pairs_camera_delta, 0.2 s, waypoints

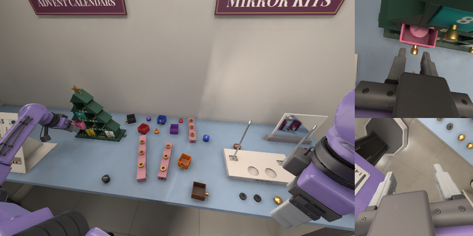R 220 164 250, 0 78 62, 79 -38 48, 72. L -579 65 720, 6 40 92, 99 8 -9, 30. Base. Camera 1468, 0 -78 -62

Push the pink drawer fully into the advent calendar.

R: position x=+0 y=+0 z=+0 | L: position x=+0 y=-2 z=+3 | base forward=+0 left=+0 turn_left=+0.0
